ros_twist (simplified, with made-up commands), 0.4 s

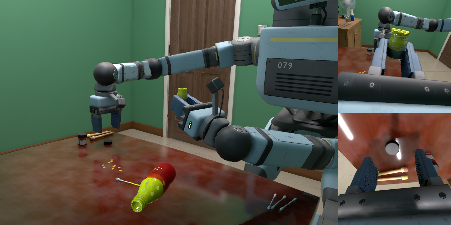R 685 -449 63, 1 0 -100, 100 -3 1, 64. L 710 -121 191, -16 -93 34, -99 17 0, 26. Camera 1269 302 326, -75 -62 -22, -64 77 3

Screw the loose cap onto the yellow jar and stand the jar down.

right_twist: {linear: {x: -0.001, y: -0.012, z: -0.012}, angular: {x: 0.00, y: 0.01, z: 0.05}}
right_gripper: {position: 0.064}
left_twist: {linear: {x: 0.000, y: 0.000, z: 0.000}, angular: {x: 0.00, y: 0.00, z: 0.00}}
left_gripper: {position: 0.021}
